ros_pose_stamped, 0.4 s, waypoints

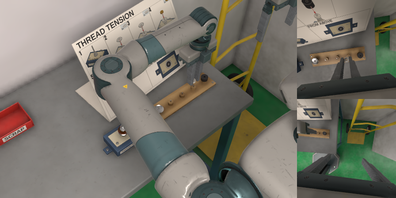R 439 -381 240, 0 0 -100, 0 -100 0, 128. L 532 -133 69, 0 1 -100, 6 -100 -1, 20. Base. Camera -94 526 1097, 49 -37 -79, -59 -81 1
right_pose: {position: {x: 0.4386, y: -0.3813, z: 0.2401}, orientation: {x: -1.000, y: 0.001, z: 0.001, w: 0.001}}
right_gripper: {position: 0.1280}
left_pose: {position: {x: 0.5319, y: -0.1333, z: 0.0686}, orientation: {x: -0.999, y: -0.032, z: 0.001, w: 0.005}}
left_gripper: {position: 0.0199}
base: {forward: 0.0000, left: 0.0000, turn_left: 0.000}

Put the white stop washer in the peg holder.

right_pose: {position: {x: 0.4387, y: -0.3810, z: 0.2400}, orientation: {x: -1.000, y: 0.001, z: 0.000, w: 0.000}}
left_pose: {position: {x: 0.5333, y: -0.1415, z: 0.0484}, orientation: {x: -1.000, y: -0.031, z: -0.002, w: 0.001}}
left_gripper: {position: 0.0003}
